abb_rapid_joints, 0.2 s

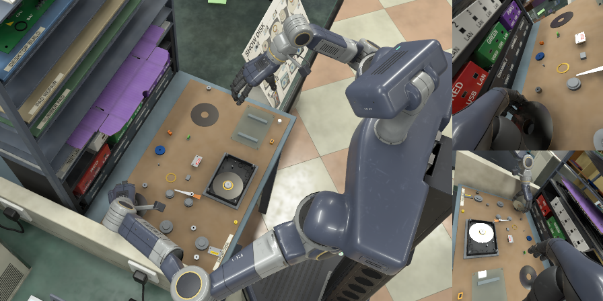R joints 72 56 -67 121 76 -88 -13, 393 -196 1106, 0 0 -100, 64 76 0, 96, tips 15 -12 123, 21 106 124, 4 106 125, -13 107 122, -28 104 102. L joints 43 72 -100 57 110 -46 -54, 599 219 925, -1 0 -100, -58 81 1, 89, tips 15 4 124, 21 -99 125, 4 -100 125, -13 -95 121, -28 -95 107. Torso joints 692. Base. Camera 129 654 2359, 18 -45 -88, -91 -42 3
T_ROB_R: MoveAbsJ [71.7,55.5,-66.8,120.9,76.1,-88.4,-12.6], vmax, fine, tool0;
T_ROB_R: g_MoveTo 96.0;
T_ROB_R: Set_thumb [15.0,-12.0,123.1];
T_ROB_R: Set_index [21.1,105.7,124.2];
T_ROB_R: Set_middle [4.0,106.3,125.3];
T_ROB_R: Set_ring [-12.5,106.7,121.6];
T_ROB_R: Set_little [-28.1,104.4,102.2];
T_ROB_L: MoveAbsJ [43.3,71.7,-99.5,56.8,110.0,-46.1,-54.2], vmax, fine, tool0;
T_ROB_L: g_MoveTo 89.0;
T_ROB_L: Set_thumb [14.9,4.4,123.8];
T_ROB_L: Set_index [21.1,-99.4,124.7];
T_ROB_L: Set_middle [3.8,-99.7,125.1];
T_ROB_L: Set_ring [-12.6,-94.9,121.4];
T_ROB_L: Set_little [-28.0,-94.6,107.2];
Set_torso [692.4];
Set_base [0.0,0.0,0.0];

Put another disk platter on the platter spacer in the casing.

T_ROB_L: MoveAbsJ [45.4,74.0,-100.5,64.6,107.8,-46.7,-50.6], vmax, fine, tool0;
T_ROB_L: g_MoveTo 74.3;
T_ROB_L: Set_thumb [14.5,-3.0,124.7];
T_ROB_L: Set_index [20.9,-95.0,125.6];
T_ROB_L: Set_middle [3.8,-99.0,125.2];
T_ROB_L: Set_ring [-12.5,-93.0,121.4];
T_ROB_L: Set_little [-28.0,-94.9,107.4];
